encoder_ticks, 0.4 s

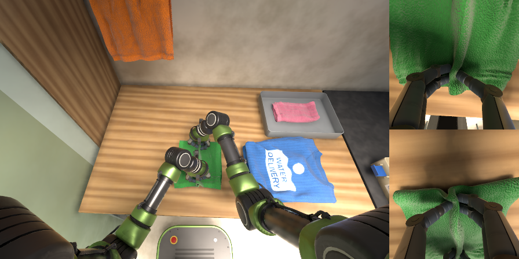R joints -16 14 80 38 -82 107, 538 -21 21, 0 0 -100, -3 -100 0, 7, tips 0 -11 142, 12 14 144, -12 13 144. L joints -29 -7 105 36 -79 116, 374 -13 21, 0 0 -100, -3 -100 0, 7, tips 0 12 142, 12 -13 144, -12 -12 144. Torso joints 668. Base. Head 0 57. Camera 102 0 860, 54 0 -84, 0 -100 0
1867,2210,2962,2481,1112,3261,7,0,-11,142,12,14,144,-12,13,144,1718,1968,3245,2452,1146,3371,7,0,12,142,12,-13,144,-12,-12,144,668,0,0,2048,2049,2701

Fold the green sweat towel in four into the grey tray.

1868,2210,2969,2480,1105,3266,0,0,6,135,12,-1,140,-12,-2,140,1719,1969,3254,2452,1138,3377,0,0,-5,134,12,0,140,-12,1,139,667,0,0,2048,2048,2700
